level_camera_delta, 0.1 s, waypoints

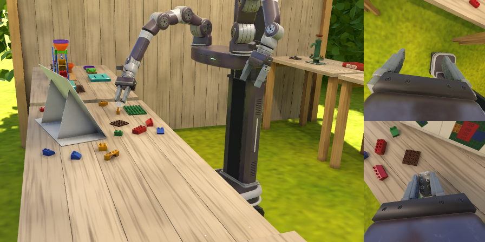R -293 457 1837, -20 72 -67, -96 -1 28, 30. L 300 300 1597, -38 92 -8, -43 -10 90, 94. Base. Camera 543, 1 29 96, 100 -3 0

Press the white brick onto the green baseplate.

R501499500500501500490 L500500500500500500500 B489441514
